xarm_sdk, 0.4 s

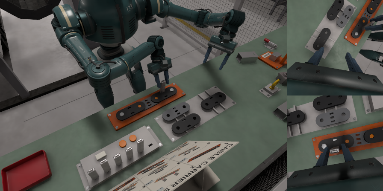R 378 94 94, 40 0 -92, 0 -100 0, 40. L 467 315 188, 13 -36 -92, -94 -34 0, 70. Base. Camera 861 -312 746, -55 33 -77, 52 85 -1
right.set_servo_cartesian([377.7, 93.6, 93.9, -179.7, -23.7, 0.0])
right.set_gripper_position(311)
left.set_servo_cartesian([466.7, 314.6, 187.9, 179.7, -22.6, -69.7])
left.set_gripper_position(541)
base.move(0.0, 0.0, 0.0)

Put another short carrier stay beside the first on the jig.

right.set_servo_cartesian([385.9, 75.8, 153.6, -179.7, -23.7, 0.0])
left.set_servo_cartesian([466.6, 314.6, 187.9, 179.7, -22.6, -69.7])
base.move(-0.2, -0.1, 0.0)
